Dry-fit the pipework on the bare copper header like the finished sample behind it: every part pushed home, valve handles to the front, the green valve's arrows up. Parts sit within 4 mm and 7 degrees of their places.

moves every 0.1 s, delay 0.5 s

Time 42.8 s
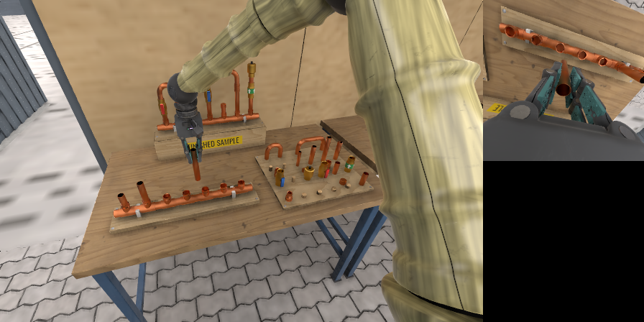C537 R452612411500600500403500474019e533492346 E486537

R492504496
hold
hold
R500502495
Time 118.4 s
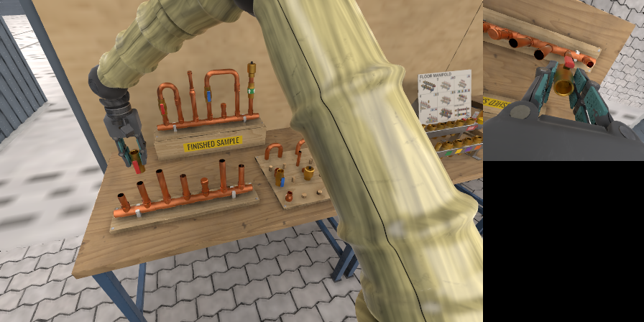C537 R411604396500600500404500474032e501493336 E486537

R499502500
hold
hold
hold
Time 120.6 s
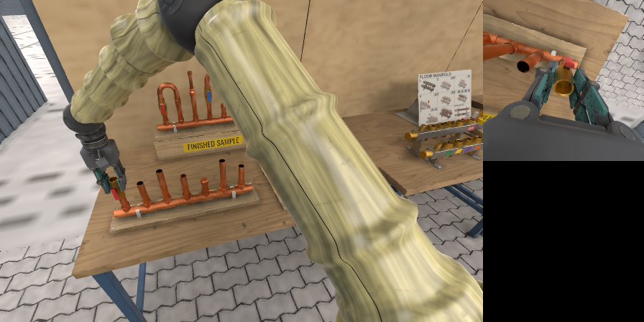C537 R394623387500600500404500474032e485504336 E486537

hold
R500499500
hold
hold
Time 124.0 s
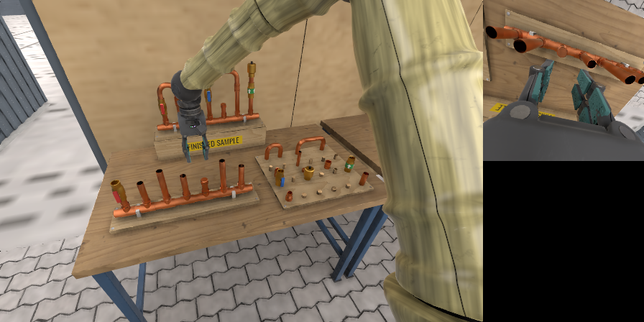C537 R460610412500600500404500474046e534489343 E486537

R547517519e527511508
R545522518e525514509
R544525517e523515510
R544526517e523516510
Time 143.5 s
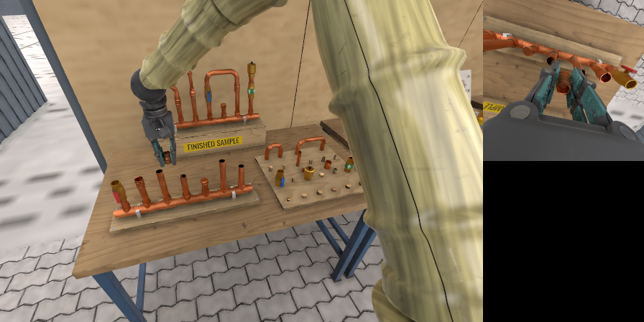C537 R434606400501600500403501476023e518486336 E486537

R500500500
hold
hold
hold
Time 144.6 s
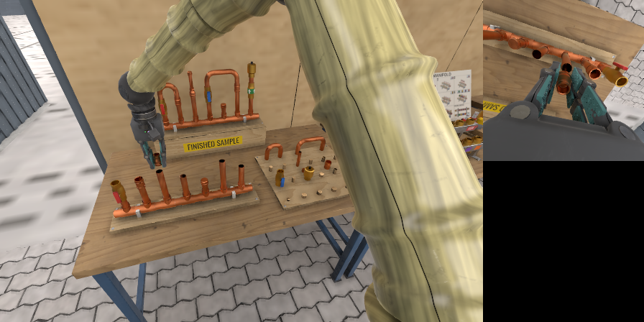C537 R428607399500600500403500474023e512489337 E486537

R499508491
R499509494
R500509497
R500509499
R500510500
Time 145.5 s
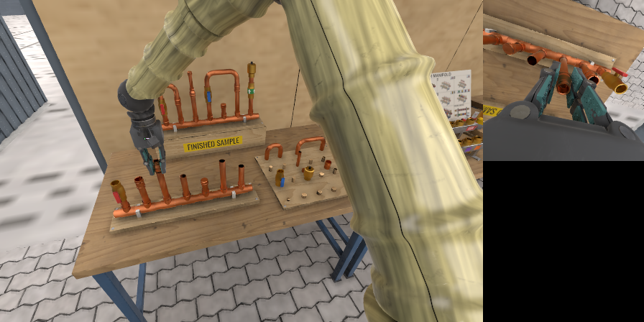C537 R428612396500600500403500474023e511489337 E486537

R500503499
hold
hold
R500500500
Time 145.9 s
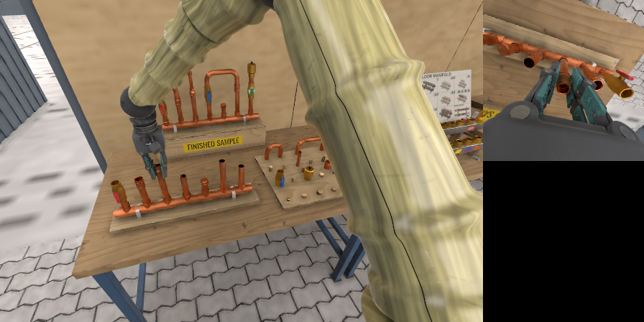C537 R428616396500600500403500474023e509491338 E486537

hold
hold
hold
R500500500500500500519
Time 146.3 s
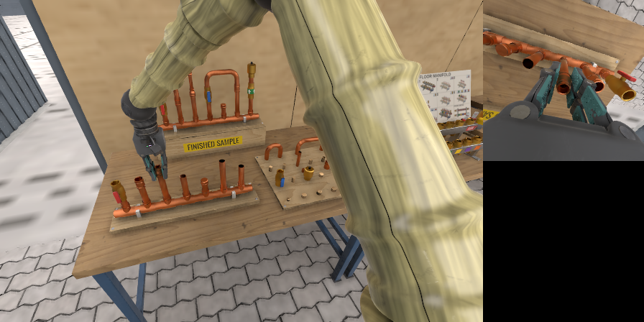C537 R428617396500600500403500474023e509491338 E486537

hold
hold
hold
R499498499
R499495499
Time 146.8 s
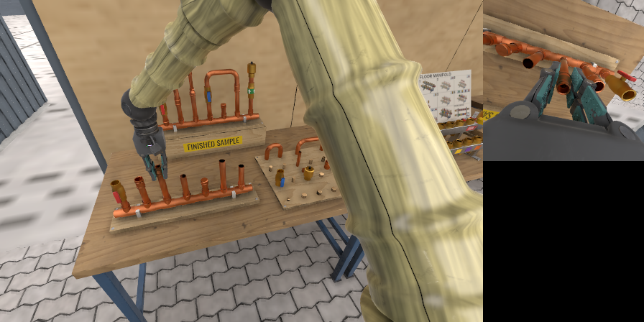C537 R428617396500600500403500474024e509491338 E486537

R500490499
R500483500
R502477500
R505474501
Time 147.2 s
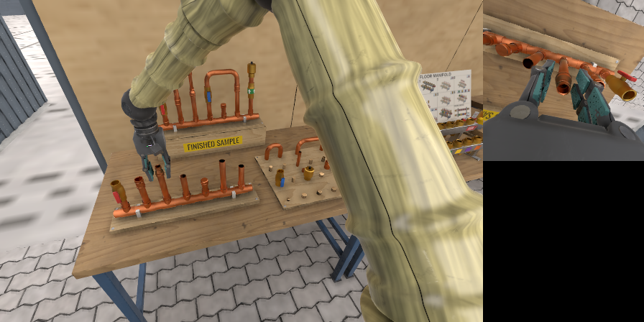C537 R428617396500600500403500474042e509491338 E486537

R513477504500500500510
R527487508
R539496512e531494504
R547502515e536496507
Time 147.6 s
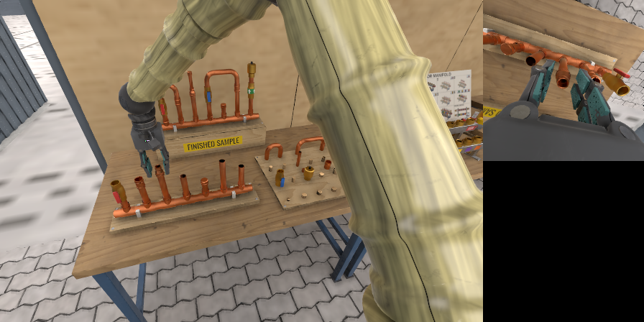C537 R428610396500600500403500474042e511488336 E486537

R551505516e536497507
R552506516e536498506
R552507516
R552507517
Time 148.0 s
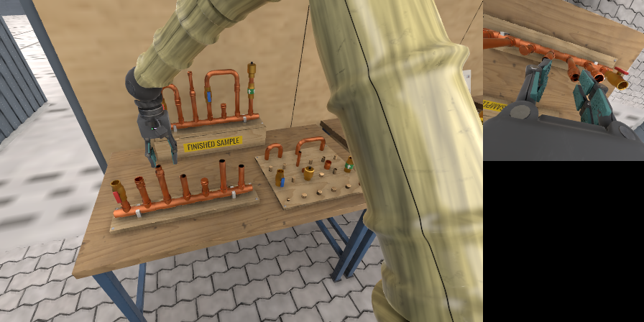C537 R437604398500600500403500474052e517485334 E486537

R552506517
R552505516e536502504
R552507516e537504504
R552510516e534505504
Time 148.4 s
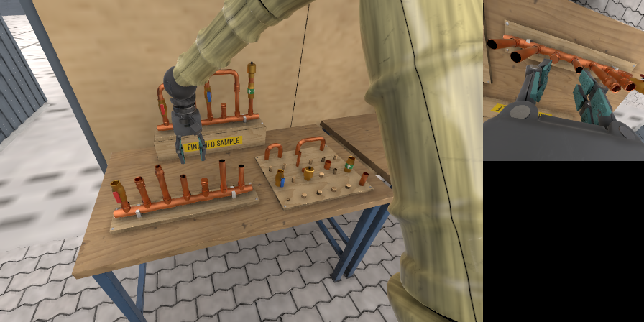C537 R458606405500600500403500474052e532484337 E486537

R550514516e531507504
R548518515e528510506
R547523514e526512508
R546525514e525513509
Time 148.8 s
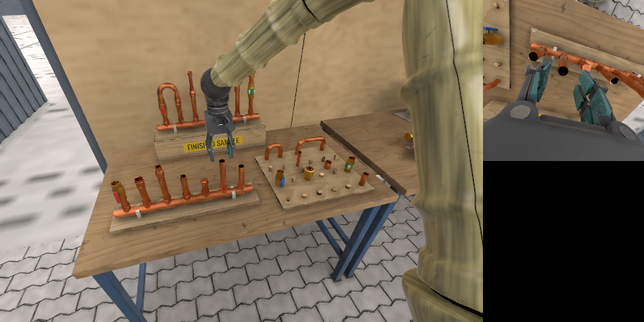C537 R481609412500600500403500474052e548484339 E486537

R545527515e525515509
R545528515
R544527514
R540527512
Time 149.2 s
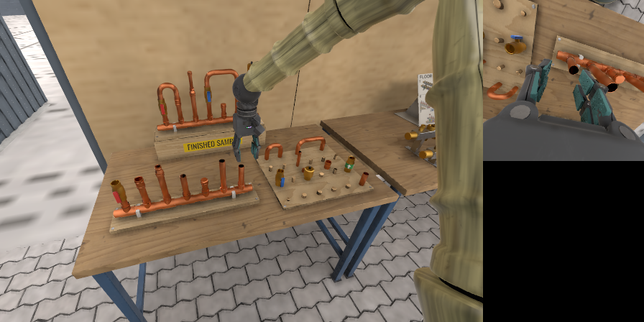C537 R506617419500600500403500474052e565489342 E486537

R533524510
R522519507
R512513504
R504506501e505505502
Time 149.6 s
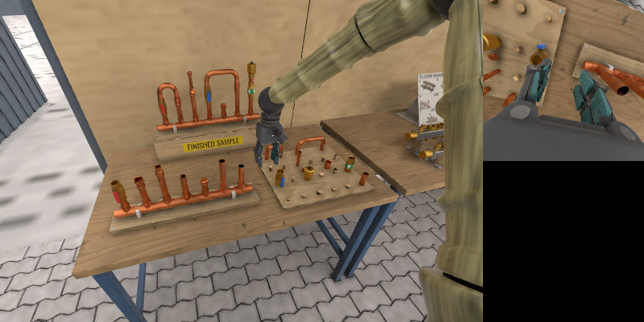C537 R523628425500600499403500474052e573494345 E486537

Re504502500
hold
hold
hold
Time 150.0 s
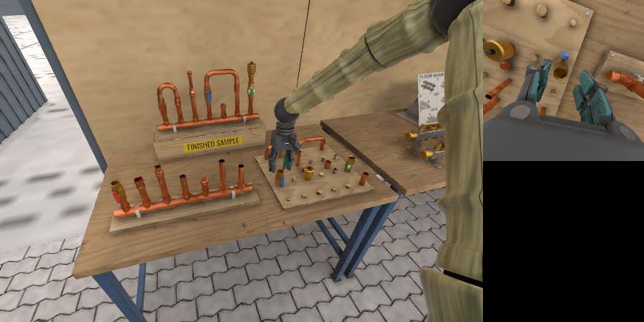C537 R535638428500600499403500474052e580501349 E486537

hold
R500510500
R500521500
R500529500
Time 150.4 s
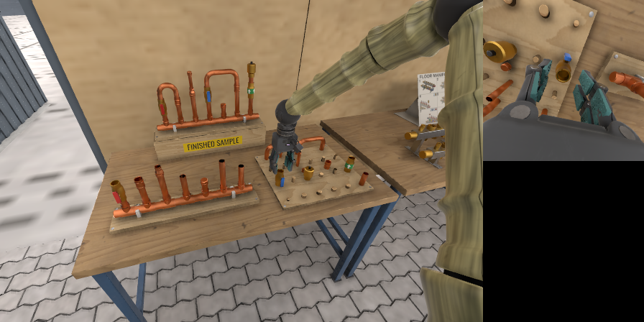C537 R536639429500600500403500474052e581502349 E486537

R500529500
R500523499
R499514500
R499506500
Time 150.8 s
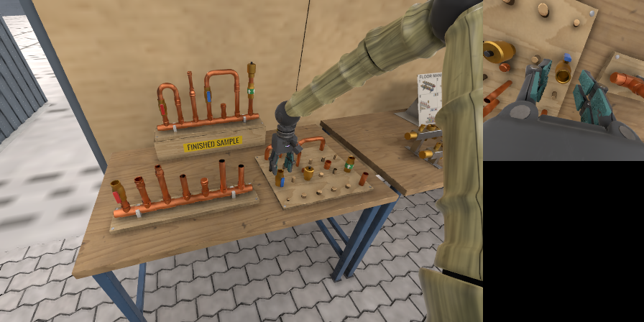C537 R536643429501600500403500474052e580504351 E486537

hold
hold
R500499500500500500460
R500499500500500500460
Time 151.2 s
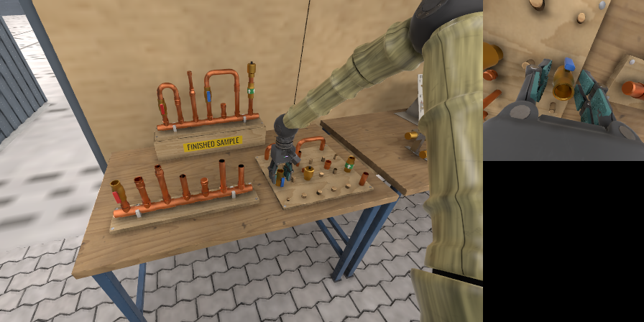C537 R536653429501600500403500474052e578509355 E486537

R500500500500500500460
R499500499500500500464
hold
hold
R500497500
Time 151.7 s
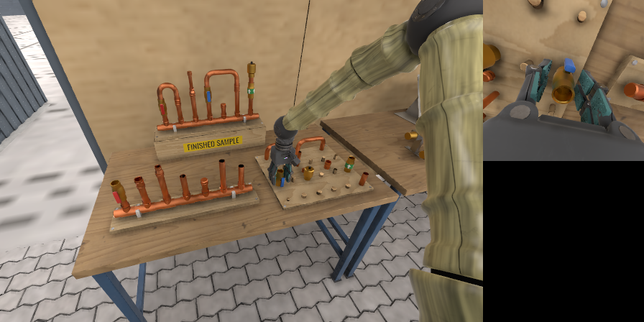C537 R536653429501600500403500474052e578509356 E486537

R500492500
R500486500
R499481499
R497475498e507489490
R493469498
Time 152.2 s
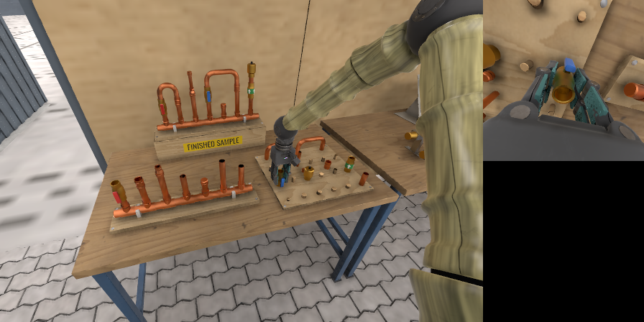C537 R536653429500600500403500474032e578509356 E486537

R485466496
R472464492500500500500
R462464489
R459464489
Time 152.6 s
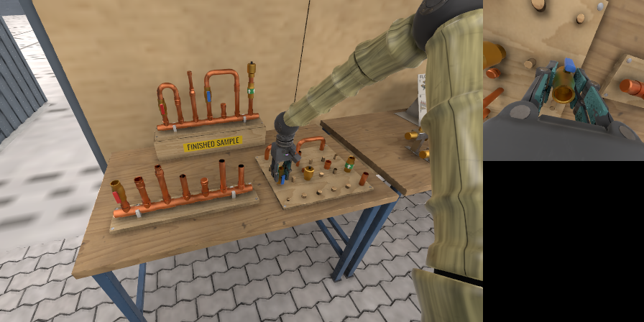C537 R536648429500600500403500474032e578507353 E486537

R459465489e482483490
R459466489
R459467489
R457468488500499500500
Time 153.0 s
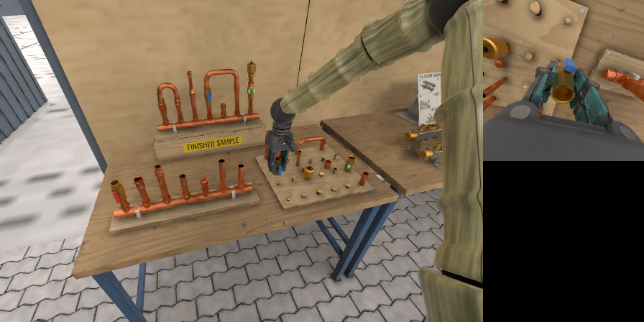C537 R529635427500600500403500474032e577499348 E486537

R455471487
R454474487e477490493
R452479488
R451486487
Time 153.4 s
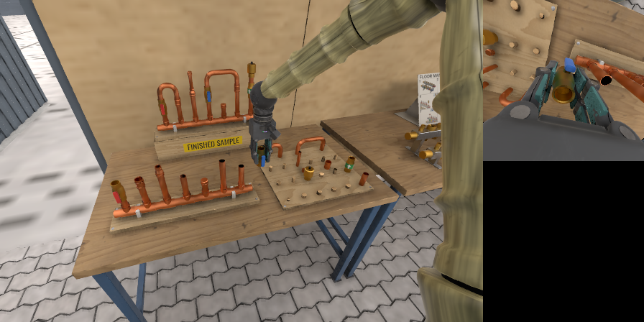C537 R512620422501600500403501474032e568491343 E486537

R449494486
R447499485500499501500
R448503486e466505503
R449506486e466507503
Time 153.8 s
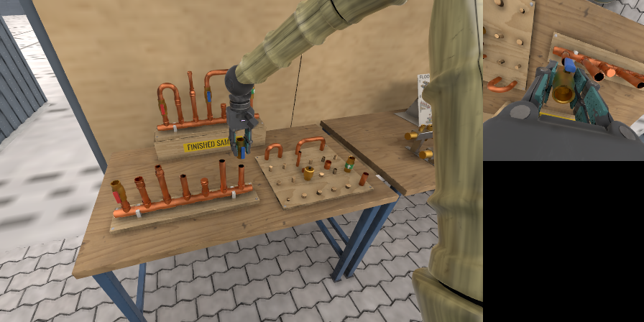C537 R493607417501600500404501473032e557485339 E486537

R451508487e465508503
R454509487500500500500e466508502
R463509490
R476509494
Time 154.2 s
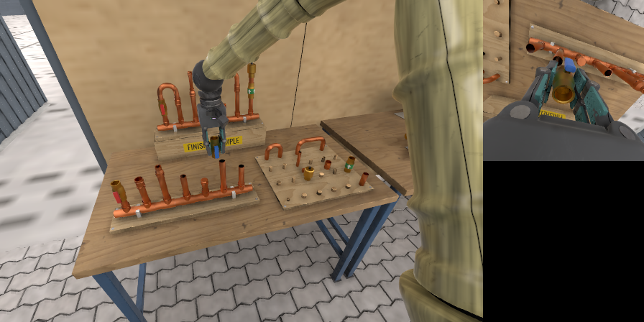C537 R471604412501600500404501473032e542483338 E486537

R488507496
R496503499
hold
hold
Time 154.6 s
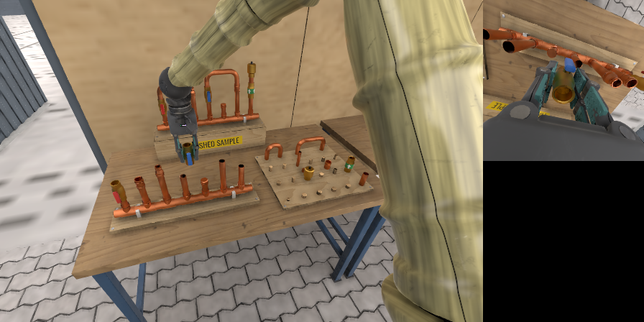C537 R449607406501600500404500472032e527486339 E486537

R504501494
R507505489
R507508489
R505509493
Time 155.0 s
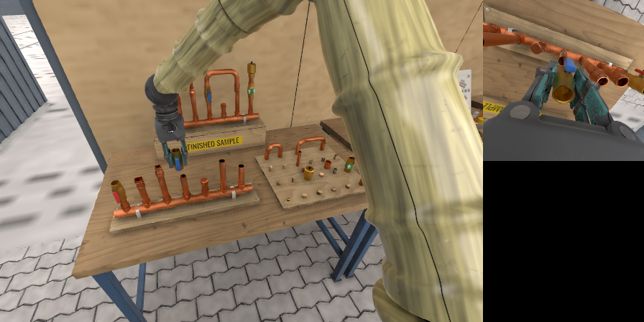C537 R442611405500600500404500472032e521489340 E486537

R503510497
R501509500
R500509500
R500510500
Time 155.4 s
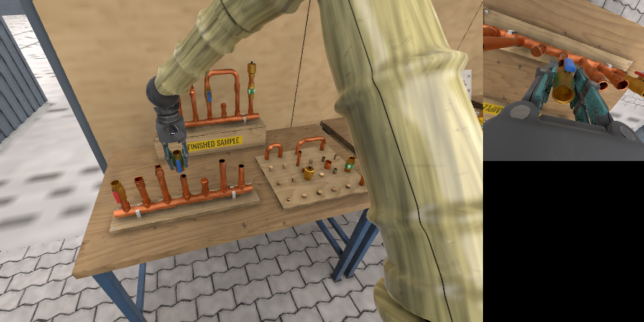C537 R444612402500600500404500472032e522487339 E486537

R500510500
R500509499
R500506499
hold
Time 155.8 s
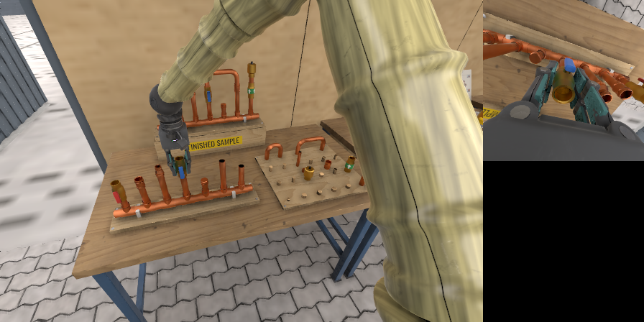C537 R445617401500600500404500472032e521488340 E486537

hold
R500499500
hold
hold
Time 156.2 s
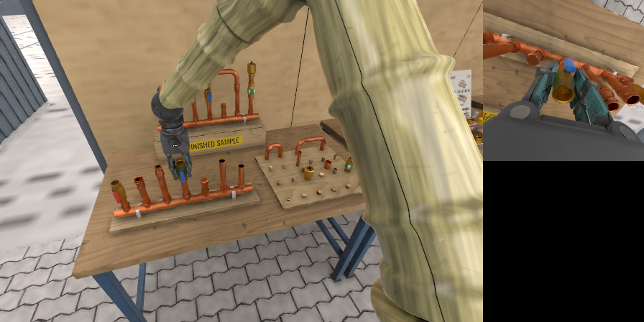C537 R445621401500600500404500472032e520490341 E486537

hold
R499500500500500500516
hold
hold
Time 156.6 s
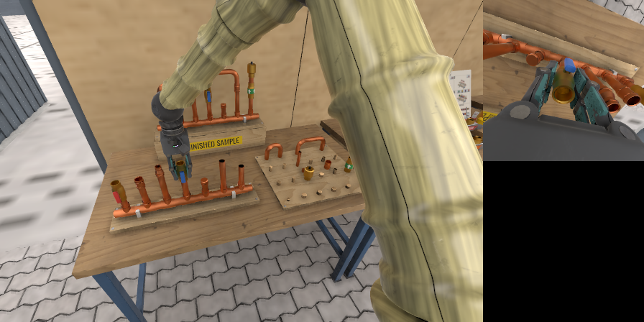C537 R445621401500600500404500472032e520490341 E486537

hold
R500497499
R500491499
R500483499
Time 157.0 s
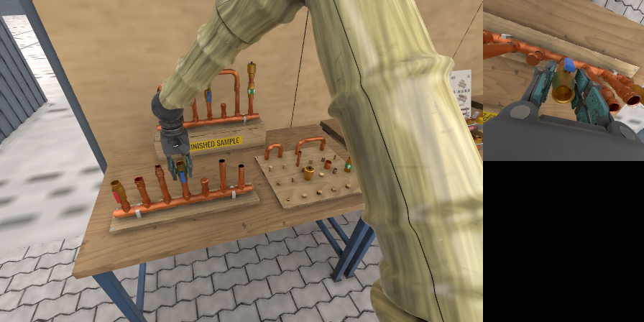C537 R445621401500600500404500472049e520490341 E486537

R500475500
R502469501
R506469502
R515475505500500500497
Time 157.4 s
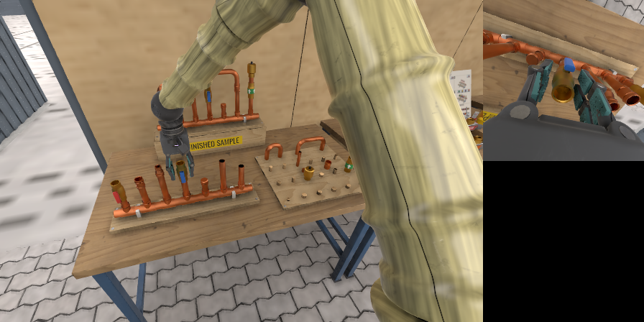C537 R445619401500600500404500472049e520489340 E486537

R528488510e525496501
R539499515e531500506
R546506519
R549508519
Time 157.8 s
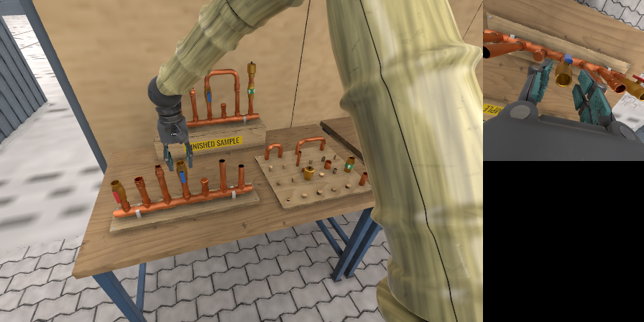C537 R446609401500600500404500472049e523486337 E486537

R550508518
R550508519e534504507
R550509519e534506507
R550510519e532507506
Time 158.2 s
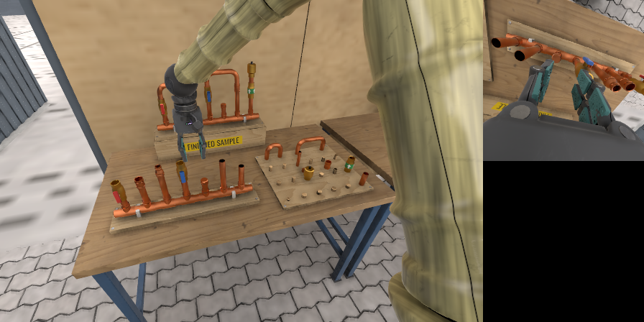C537 R459605406500600500404500472046e533483336 E486537

R549511518e530508506
R549513518e529509506
R549515519500501500500e528511506
R548516519e528512507
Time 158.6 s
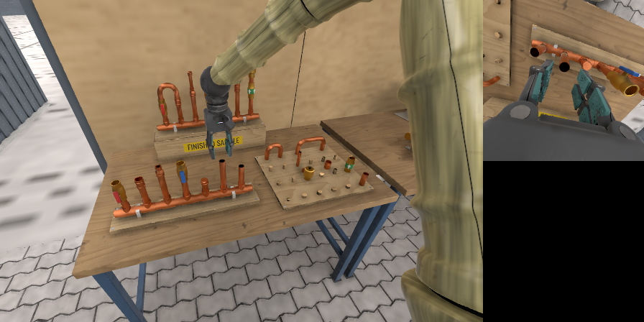C537 R481609414500600500404500472046e547484339 E486537

R549516518e528513507
R548515518e527513506
R548515518e527514505
R548515519e526515505
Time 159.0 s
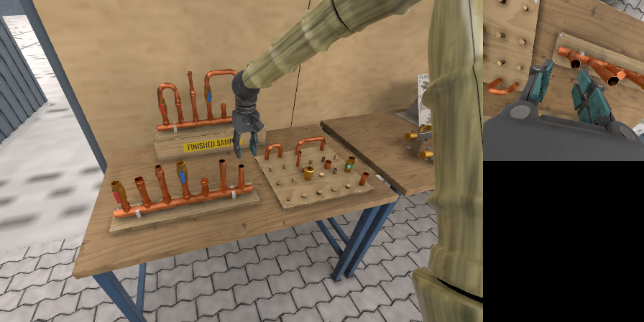C537 R505615423499600500404499473046e564489342 E486537

R549516518e526517505
R549515519e525517505
R548515518e524518505
R548515518e524519505
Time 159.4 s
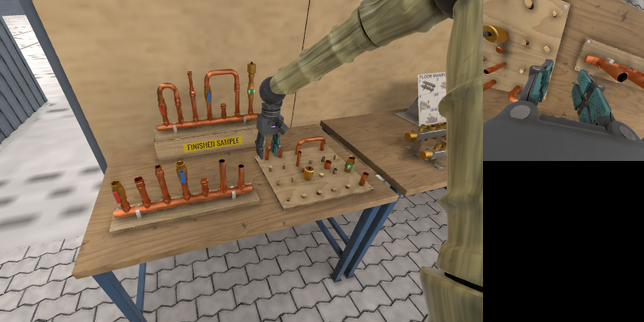C537 R523621430499600500404499473046e574494345 E486537

R548516518e523520505
R548515519501501499500e522520504
R548516518
R548515518
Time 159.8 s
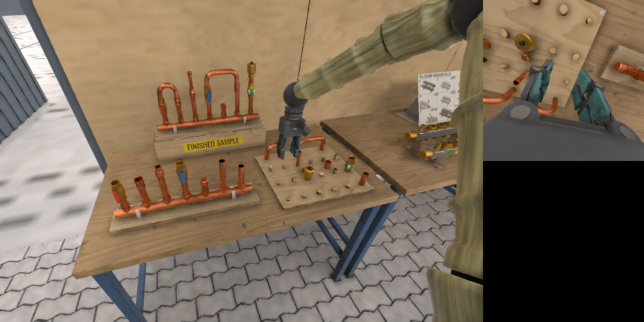C537 R545628438500600500404499473046e585501347 E486537

R548515518
R547516518
R544517516e517526506
R536516514
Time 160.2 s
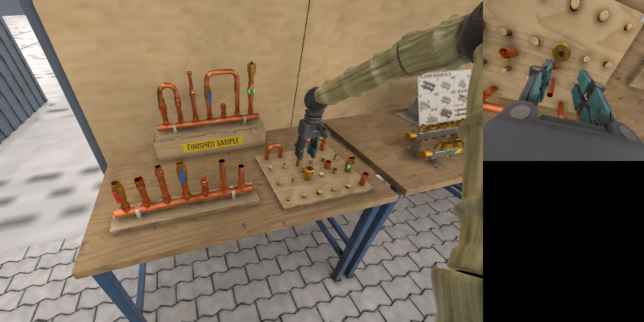C537 R566635445500600500404500474046e596510349 E486537

R524514509
R512510505
R504504502
R500500500
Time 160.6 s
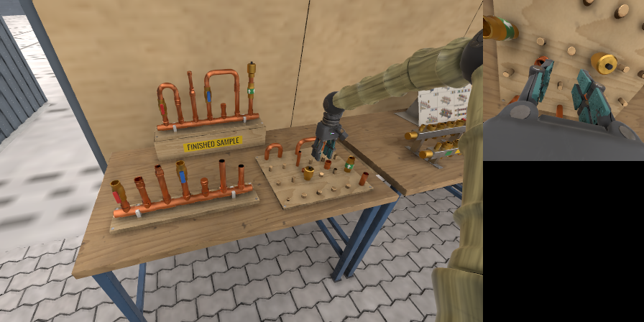C537 R587642453500600500403500474046e604520351 E486537

hold
hold
hold
hold
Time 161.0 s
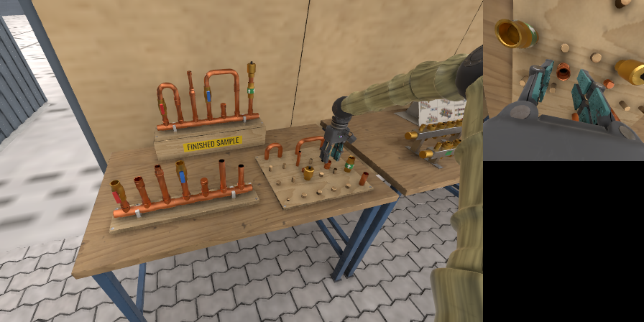C537 R597647456500600500403500474046e608528353 E486537

hold
R499499499
hold
R499499500
R499499500
hold
R499502499
R499509499
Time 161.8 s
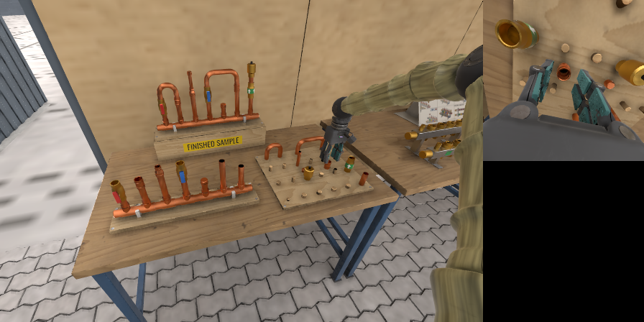C537 R596647456500600500403500474046e608528353 E486537

R499516499
R500520499
R500518499
R499513499
R499507500
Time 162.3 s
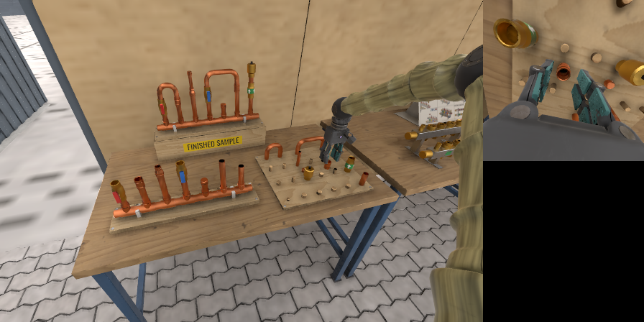C537 R596648456500600500403501474046e608528353 E486537

R499503500
hold
R499499499500500500460
R500499499500500500460
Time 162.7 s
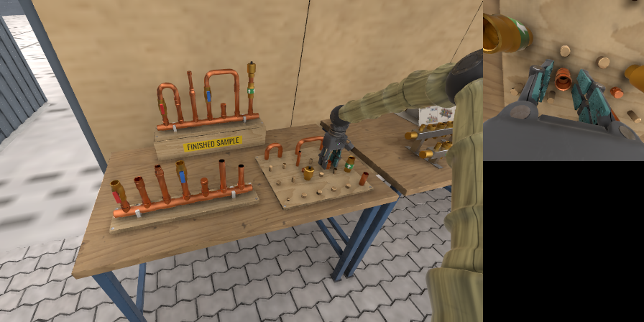C537 R596656456501600500403500474046e607532355 E486537

R500499499500500500460
R500499499500500500466
R499499500
R499493500
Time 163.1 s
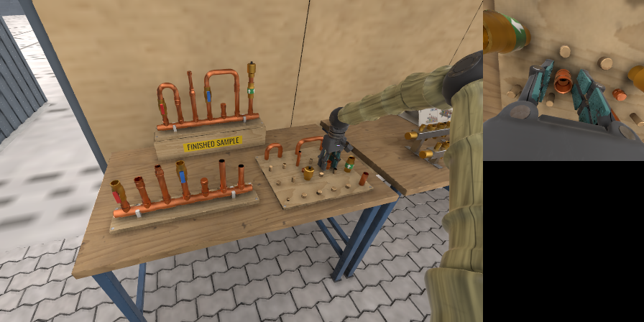C537 R596658456500600500403501474046e606533356 E486537

R499485499
R496476498e504488493
R491471496
R479471492
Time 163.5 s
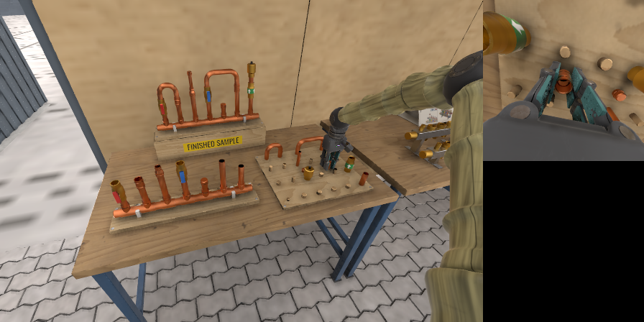C537 R596658456500600500403500474023e607533356 E486537

R466473487
R457475483
R453477482e484475493
R452480481
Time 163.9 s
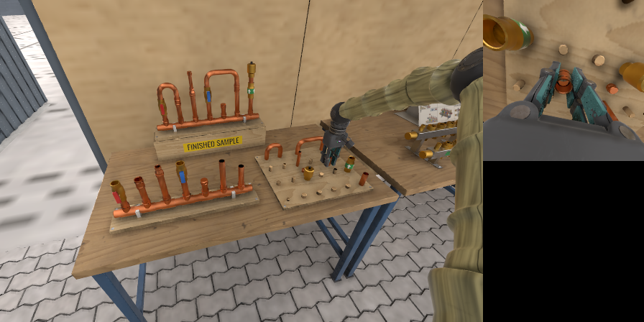C537 R595651456500600500403500474023e607530354 E486537

R452482481
R451482482
R451482481e480480496
R451482481
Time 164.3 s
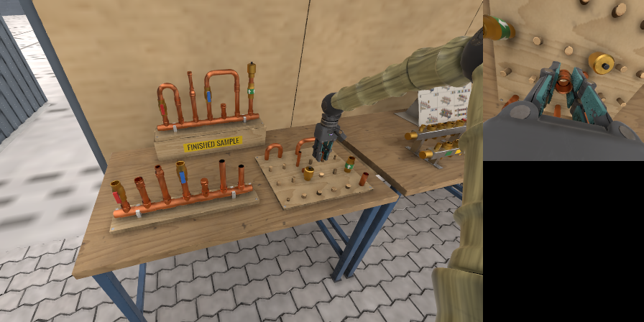C537 R581640450501600500403501474023e603519351 E486537

R452483481
R451483482
R451483482e477484495
R452482481
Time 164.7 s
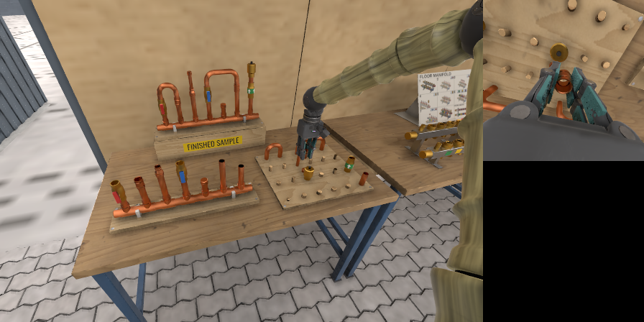C537 R560632443501600500403501474023e594508348 E486537

R452482481
R452483482
R451483481e475487494
R452482481e476488494
